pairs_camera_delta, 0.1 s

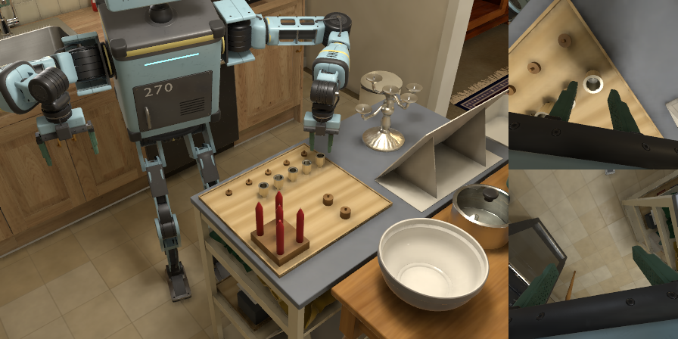R -483 -40 1330, 4 78 63, 93 -26 26, 110. L 219 -72 1649, 4 78 63, 97 11 -20, 46. Base. Camera 1077, -4 -78 -63

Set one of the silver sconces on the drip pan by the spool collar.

R: position x=+0 y=+0 z=+0 | L: position x=+0 y=+6 z=+5 | base forward=+0 left=+0 turn_left=+0.0
